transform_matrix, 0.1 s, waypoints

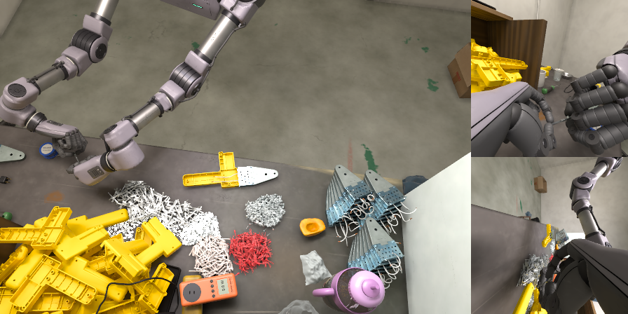R 683 -88 135, 52 55 -65, -68 73 7, 0, tips 15 36 108, 22 55 110, 5 44 66, -12 42 59, -27 39 54. L 697 -77 111, -15 -72 -68, -95 30 -10, 0, tips 15 -39 108, 21 -51 109, 5 -45 64, -12 -43 57, -28 -40 52. Base. Camera 897 546 1132, -40 -15 -91, -42 91 3
right matrix: -0.516 -0.678 0.524 0.683 -0.404 0.732 0.548 -0.088 -0.755 0.072 -0.652 0.135; gripper: 0.000; thumb: 0.015 0.036 0.108; index: 0.022 0.055 0.110; middle: 0.005 0.044 0.066; ring: -0.012 0.042 0.059; little: -0.027 0.039 0.054
left matrix: -0.275 -0.950 -0.150 0.697 -0.626 0.296 -0.722 -0.077 0.730 -0.105 -0.676 0.111; gripper: 0.000; thumb: 0.015 -0.039 0.108; index: 0.021 -0.051 0.109; middle: 0.005 -0.045 0.064; ring: -0.012 -0.043 0.057; little: -0.028 -0.040 0.052
base: 0.000 0.000 0.000

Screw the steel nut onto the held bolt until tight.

right matrix: -0.522 -0.671 0.527 0.684 -0.393 0.737 0.550 -0.089 -0.757 0.080 -0.648 0.135; gripper: 0.005; thumb: 0.015 0.032 0.108; index: 0.022 0.059 0.110; ring: -0.011 0.041 0.060; little: -0.027 0.038 0.055
left matrix: -0.275 -0.950 -0.150 0.697 -0.626 0.296 -0.721 -0.077 0.729 -0.105 -0.676 0.110; thumb: 0.016 -0.042 0.107; index: 0.021 -0.048 0.107; little: -0.027 -0.040 0.052
base: 0.000 0.000 -0.001
